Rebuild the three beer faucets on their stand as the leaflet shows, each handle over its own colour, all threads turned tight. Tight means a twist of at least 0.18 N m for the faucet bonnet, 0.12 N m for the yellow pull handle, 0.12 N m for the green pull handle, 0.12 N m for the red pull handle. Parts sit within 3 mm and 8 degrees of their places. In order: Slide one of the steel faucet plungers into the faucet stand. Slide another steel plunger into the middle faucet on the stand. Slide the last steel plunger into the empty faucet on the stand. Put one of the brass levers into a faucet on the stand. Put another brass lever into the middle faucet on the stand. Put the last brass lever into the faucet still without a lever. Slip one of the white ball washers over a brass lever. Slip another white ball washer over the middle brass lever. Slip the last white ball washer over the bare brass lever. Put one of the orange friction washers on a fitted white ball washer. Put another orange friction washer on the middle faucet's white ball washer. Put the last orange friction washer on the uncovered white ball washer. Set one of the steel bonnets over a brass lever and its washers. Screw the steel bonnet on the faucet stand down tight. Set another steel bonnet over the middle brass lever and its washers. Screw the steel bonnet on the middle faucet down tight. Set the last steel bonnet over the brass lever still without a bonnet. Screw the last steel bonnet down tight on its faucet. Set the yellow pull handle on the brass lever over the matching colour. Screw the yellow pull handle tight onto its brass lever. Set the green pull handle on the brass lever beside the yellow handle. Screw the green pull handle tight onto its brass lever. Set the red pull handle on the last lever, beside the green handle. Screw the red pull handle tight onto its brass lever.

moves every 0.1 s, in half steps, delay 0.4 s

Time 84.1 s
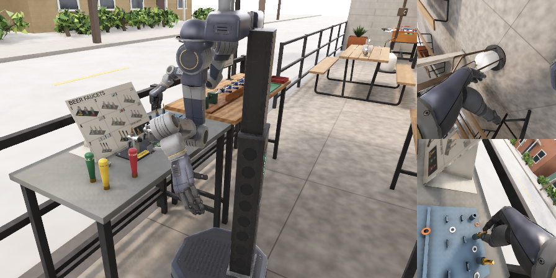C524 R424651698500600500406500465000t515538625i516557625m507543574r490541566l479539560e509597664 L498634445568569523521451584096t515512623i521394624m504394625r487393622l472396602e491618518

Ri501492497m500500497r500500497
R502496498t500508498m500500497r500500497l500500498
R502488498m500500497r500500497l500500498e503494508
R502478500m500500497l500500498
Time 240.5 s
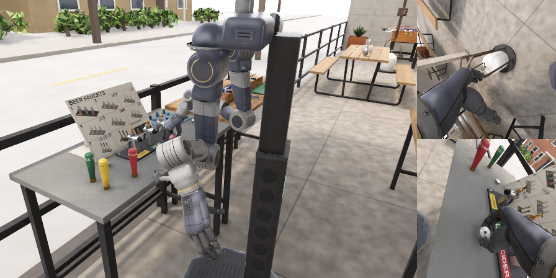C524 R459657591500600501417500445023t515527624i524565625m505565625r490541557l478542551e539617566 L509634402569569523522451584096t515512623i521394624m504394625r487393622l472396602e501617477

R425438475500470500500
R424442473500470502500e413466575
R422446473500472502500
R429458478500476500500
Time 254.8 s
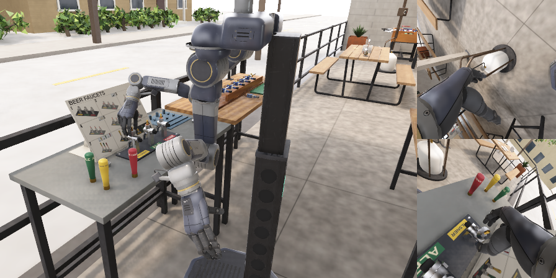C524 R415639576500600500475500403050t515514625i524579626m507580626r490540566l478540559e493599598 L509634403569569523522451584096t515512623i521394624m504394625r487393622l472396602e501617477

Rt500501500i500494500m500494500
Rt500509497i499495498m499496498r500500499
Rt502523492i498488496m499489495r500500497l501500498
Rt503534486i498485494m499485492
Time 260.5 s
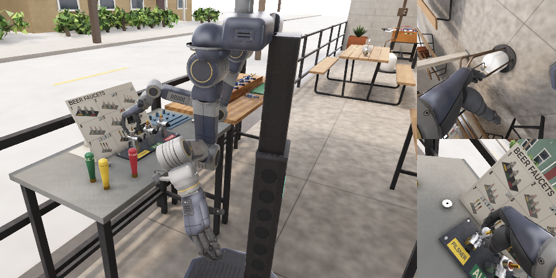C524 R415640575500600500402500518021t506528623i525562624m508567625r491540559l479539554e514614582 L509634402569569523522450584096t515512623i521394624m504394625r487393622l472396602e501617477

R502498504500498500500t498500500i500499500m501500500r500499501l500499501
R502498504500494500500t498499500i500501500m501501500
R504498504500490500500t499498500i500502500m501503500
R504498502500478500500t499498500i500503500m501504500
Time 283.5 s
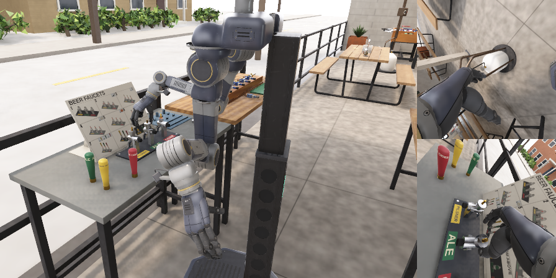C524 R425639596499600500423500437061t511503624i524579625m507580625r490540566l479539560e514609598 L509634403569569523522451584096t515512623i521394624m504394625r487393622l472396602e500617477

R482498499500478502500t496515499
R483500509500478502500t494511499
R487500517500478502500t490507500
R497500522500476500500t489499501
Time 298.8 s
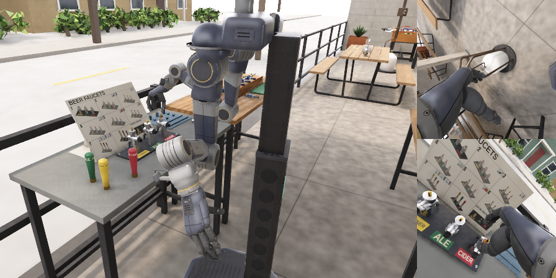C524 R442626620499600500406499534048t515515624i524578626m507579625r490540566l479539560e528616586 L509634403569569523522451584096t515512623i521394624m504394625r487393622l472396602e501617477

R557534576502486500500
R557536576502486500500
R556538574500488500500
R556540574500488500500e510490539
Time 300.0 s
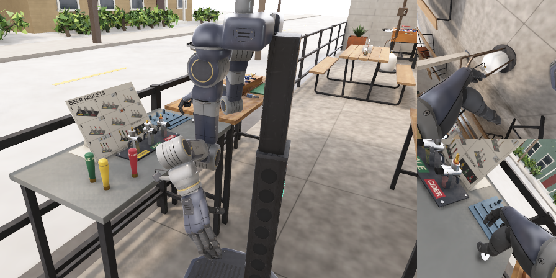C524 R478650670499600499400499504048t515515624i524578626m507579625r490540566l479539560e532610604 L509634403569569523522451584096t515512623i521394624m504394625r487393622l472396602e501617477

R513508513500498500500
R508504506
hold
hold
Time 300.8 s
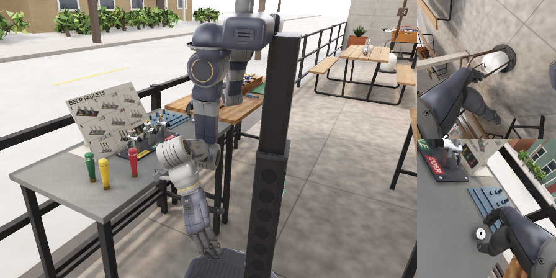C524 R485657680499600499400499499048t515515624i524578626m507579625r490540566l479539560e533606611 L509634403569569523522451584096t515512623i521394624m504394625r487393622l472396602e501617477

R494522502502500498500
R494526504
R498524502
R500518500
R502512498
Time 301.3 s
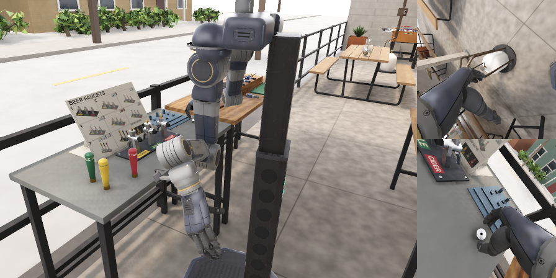C524 R484659680500600500400500499048t515515624i524578626m507579625r490540566l479539560e532606611 L509634403569569523522451584096t515512623i521394624m504394625r487393622l472396602e501617477

R502506498
hold
hold
Rt500505500i500496500m500496500
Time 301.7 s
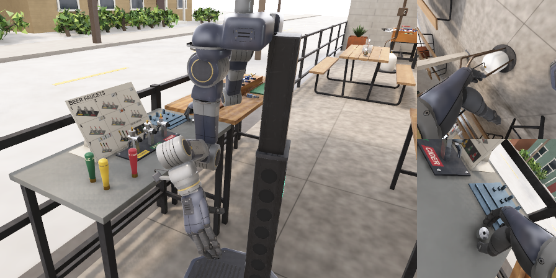C524 R484664680500600500400500499048t515515624i524578626m507579625r490540566l479539560e531605612 L509634403569569523522451584096t515512623i521394624m504394625r487393622l472396602e501617477

Rt500512500i500488500m500488500
Rt500512500i500488500m500488500
Rt500507500i500495500
Rt501506499i500497499m500498499r500500499l500500499
Rt502516495i499492497m499494497r500500497l500500497
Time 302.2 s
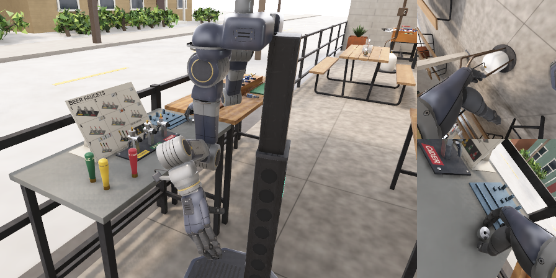C524 R484664680500600500400500499038t515520624i524573626m507574625r490540566l479539560e531605612 L509634403569569523522451584096t515512623i521394624m504394625r487393622l472396602e501617477

Rt502523493i498488497m499491496l501500497
Rm499490496r500500497
Rt501522493i498486496m500489496r500500497l501501498
Rm500488496l501501498
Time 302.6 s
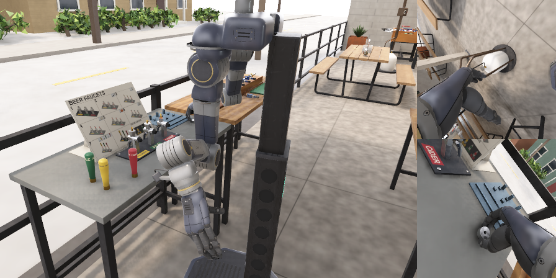C524 R484664680500600500400500499025t515527624i524567625m506567625r490540565l478539558e531605612 L509634403569569523522451584096t515512623i521394624m504394625r487393622l472396602e501617477

Rt502523492i499486496r500500497l500500498
Rt502524492l500500498
Rt502525491i498486496r500501497l500500498
Rt502526491m500488496l500501498
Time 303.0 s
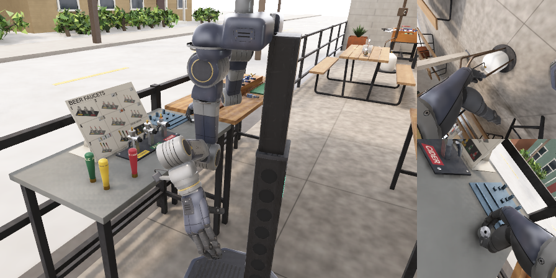C524 R484664680500600500400500499024t515528624i524567625m506566624r490540561l479540555e531605612 L509634403569569523522451584096t515512623i521394624m504394625r487393622l472396602e501617477

R500488498r500501498l500501498
R500478496500498500500
R497472490500494500500m500487495r500501499l500501499
R489470481500488500500
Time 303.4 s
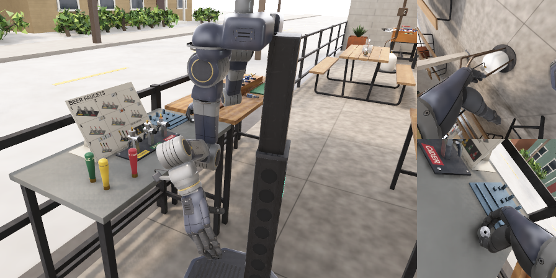C524 R484664680500600500400500499023t515528624i524566625m506567625r490541558l479540553e531605612 L509634403569569523522451584096t515512623i521394624m504394625r487393622l472396602e501617477

R480466469500480500500
R471462458500474500500r499501499
R465460450500470500500
R461460443500468500500
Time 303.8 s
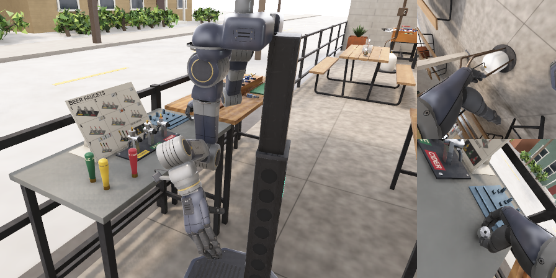C524 R482659679500600500400500494023t515528624i524566625m506566625r490542557l478542551e531606611 L509634403569569523522451584096t515512623i521394624m504394625r487393622l472396602e501617477

R460460441498466500500
R459462443498466500500
R459464443500466500500
R460464441500468500500
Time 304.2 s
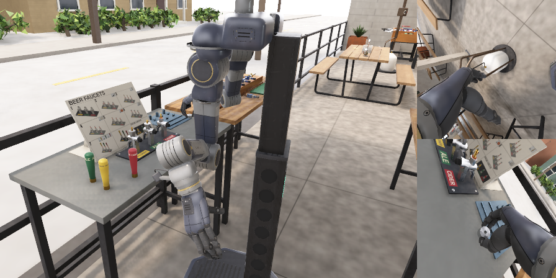C524 R474651668500600501404501472023t515528624i524566625m506566625r490542556l478542551e529607610 L509634403569569523522451584096t515512623i521394624m504394625r487393622l472396602e501617477

R458464441498468500500e488492507
R458466441498466500500
R458468441500466502500
R458468439500468502500
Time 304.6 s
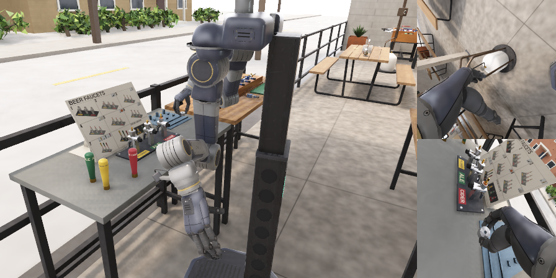C524 R465643655501600501415501448023t515528624i524566625m506566625r489542556l478542551e526606610 L509634403569569523522451584096t515512623i521394624m504394625r487393622l472396602e501617477

R458470439498468500500
R458472439498466500500
R459474443500468500500
R463478450500474500500
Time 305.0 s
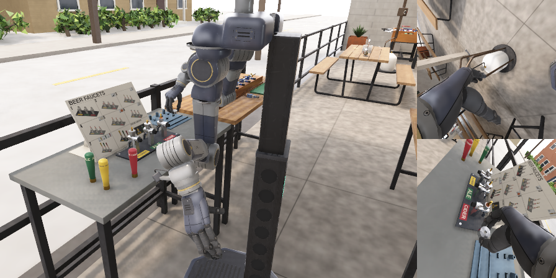C524 R455636642500600501431501428023t515528624i524566625m506566625r489542556l478542551e522604612 L509634403569569523522451584096t515512623i521394624m504394625r487393622l472396602e500617477

R472484460500480500500
R480490469498484500500
R485494477498488502500
R491498483500490502500
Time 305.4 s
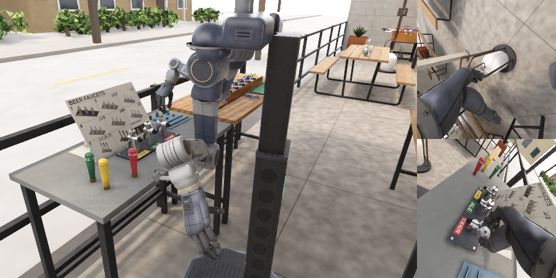C524 R446630630500600501450501414023t515528624i524566625m506566625r489542556l478542551e515601613 L509634403569569523522451584096t515512623i521394624m504394625r487393622l472396602e500617477

R497500490
R500500496
hold
hold
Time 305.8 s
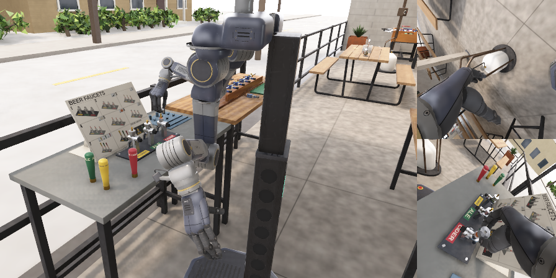C524 R442629624500600500459500409023t515528624i524566625m506566625r489542556l478542551e511600613 L509634403569569523522451584096t515512623i521394624m504394625r487393622l472396602e500617477

hold
R502506500
R502514502
R504516502
R504514502
R502512500
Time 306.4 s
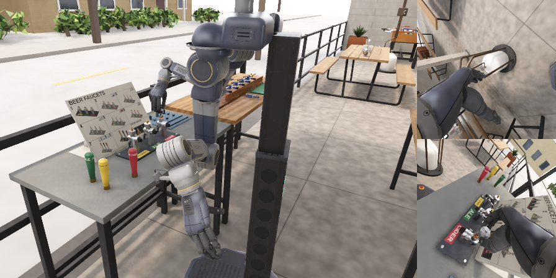C524 R442629624500600500459500409023t515528624i524566625m506566625r489542556l478542551e511600613 L509634403569569523522451584096t515512623i521394624m504394625r487393622l472396602e500617477

R502508500
R502506498
R502506498
hold
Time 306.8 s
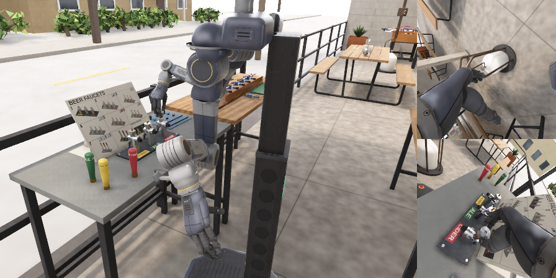C524 R442633625500600500459500409023t515528624i524566625m506566625r489542556l478542551e512601612 L509634403569569523522451584096t515512623i521394624m504394625r487393622l472396602e500617477

hold
hold
R502504498
R502510498
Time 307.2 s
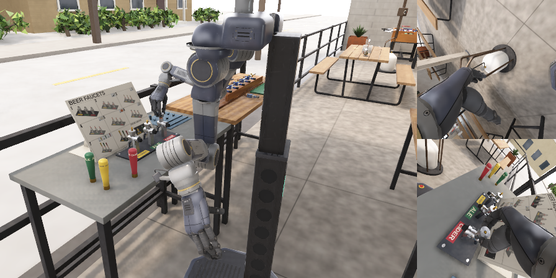C524 R442635625500600500459500409023t515528624i524566625m506566625r489542556l478542551e512601612 L509634403569569523522451584096t515512623i521394624m504394625r487393622l472396602e500617477

R502510498
R502508500
R502508500
R502506498
hold
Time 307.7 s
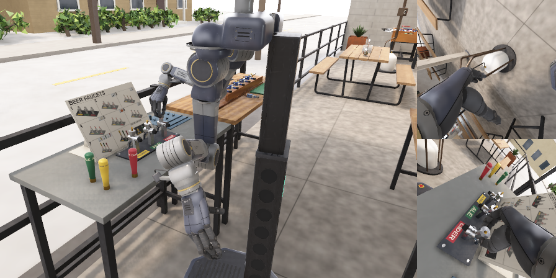C524 R442636625500600500459500409023t515528624i524566625m506566625r489542556l478542551e512601612 L509634403569569523522451584096t515512623i521394624m504394625r487393622l472396602e500617477

hold
R502498498500514500500t502527490i498486496
R500498498500530500500t503528489m499487494
R500498498500548500500i497486495
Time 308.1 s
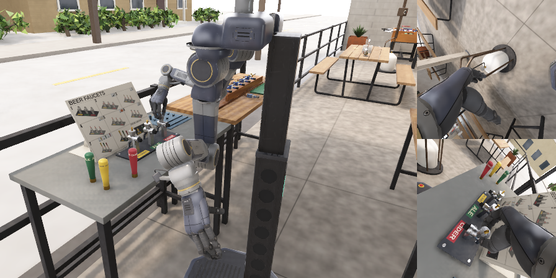C524 R442638625500600500459500409023t515528624i524566625m506566625r489542556l478542551e512602611 L509634403569569523522451584096t515512623i521394624m504394625r487393622l472396602e500617477

R500500498500566500500
R500500498500582500500
R500498500500594500500t504530488i498485495m500487494
R500500500502598500500t504531487i498484495m500486494
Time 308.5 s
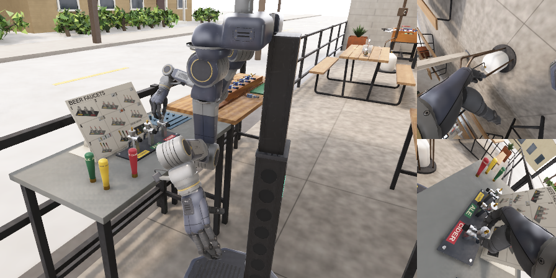C524 R442638625500600500445500416023t514528624i524565625m506566625r489542556l478542551e516605607 L509634403569569523522451584096t515512623i521394624m504394625r487393622l472396602e500617477

R500500500502598500500t503532487
R500498500500598500500
R500500500500600500500t503531488
R500500500502600500500
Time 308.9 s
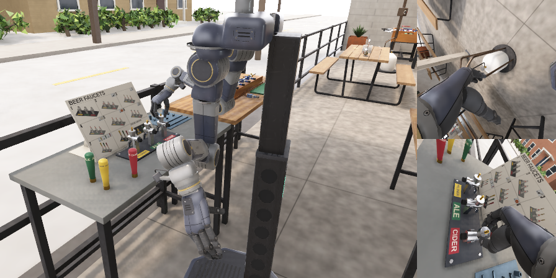C524 R442638624500600499406500467023t515528624i524566625m506566624r489542556l478542551e524614592 L509634403569569523522451584096t515512623i521394624m504394625r487393622l472396602e500617477

R502498500502592500500t503529489i498485495m500487495
R502498500500556500500
R502498502500520500500t503527490i497486496m500488495
R502498502i497487496
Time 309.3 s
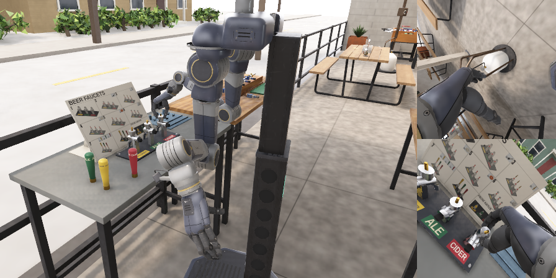C524 R442638624500600499409500541023t514528624i524565625m506566624r489542556l478542551e529617580 L509634402569569523522451584096t515512623i521394624m504394625r487393622l472396602e500617477

Rt504526491
Rt503520494i498490497m500491497
Rt501507498i499497499m500497499
Rt499499500i500501500m500501500
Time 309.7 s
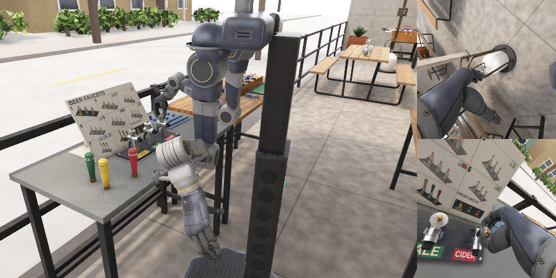C524 R442638624500600500428500570023t514528624i524565625m506566625r489542556l478542551e528617580 L509634403569569523522451584096t515512623i521394624m504394625r487393622l472396602e500617477

Rt499498500i500502500m500502500
Rt499498500i500503500m500503500
Rt500497500i500504500m500504500
Rt500488500i500511500m500512500r500500503l501498502
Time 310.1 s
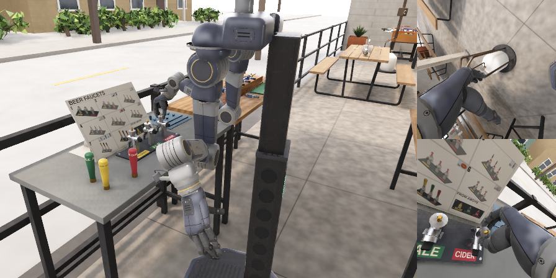C524 R442638624500600500428500570025t515526624i524566625m506566625r489542556l478542551e528617580 L509634402569569523522451584096t515512623i521394624m504394625r487393622l472396602e500617477

Rt501490500m500509500r500499504l500499503
Rm500506500r500498507l501498506
Rt501499500r500500504
R502500502r500501503l500500503
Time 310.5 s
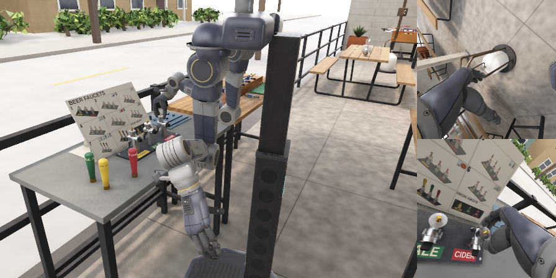C524 R442638625500600500428500570033t514523624i524570625m506571625r489542556l478542551e528617580 L509634403569569523522451584096t515512623i521394624m504394625r487393622l472396602e500617477

R499502522r500500502l500500502
R494502540500498500500
R485502521500490500500e488496525
R476500493500484500500t500501500r500499501l501500501
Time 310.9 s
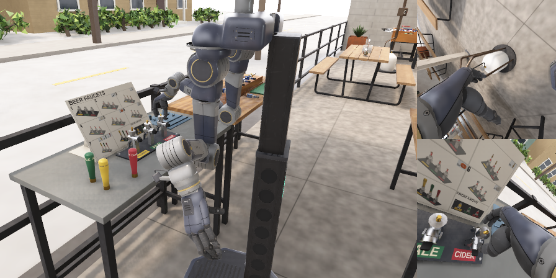C524 R442638625500600500428500570050t515514624i524579625m506579625r490541563l479539557e528617580 L509634403569569523522451584096t515512623i521394624m504394625r487393622l472396602e500617477

R475498480500480502500t501505500
R475498478500478502500t504508500r500499501
R475498484500480502500t506511500r500500501
R472498494500480502500t507514500
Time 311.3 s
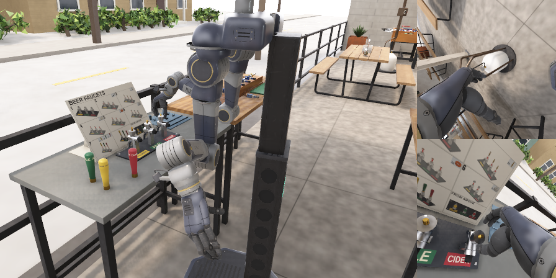C524 R439639629501600500425501566055t513509624i524579625m506579625r490541565l478539559e526616585 L509634403569569523522451584096t515512623i521394624m504394625r487393622l472396602e501617477

R476498504502478502500t504516500
R481498513502478500500t500517499
R491500517500480500500t496513499
R501500520500478502500t495507499
